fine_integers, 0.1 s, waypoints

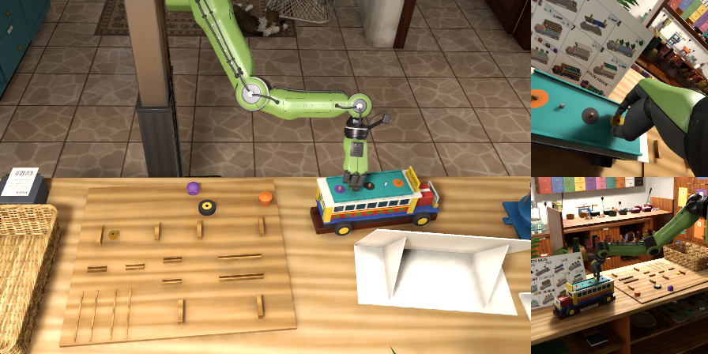R 479 -552 165, 0 5 -100, -14 -99 -5, 9, tips 13 29 125, 17 63 125, 6 45 69, -10 42 61. Base. Camera 106 -1492 1172, 9 69 -72, 100 -8 4
47915,-55202,16546,-30883,2183,71,950,1336,2943,12455,1744,6301,12547,613,4484,6912,-998,4190,6149,0,0,0

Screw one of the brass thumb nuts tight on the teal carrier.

47927,-55151,16608,-30852,2284,154,905,1578,2796,12453,1506,6648,12547,612,4479,6871,-995,4188,6113,90,0,-4
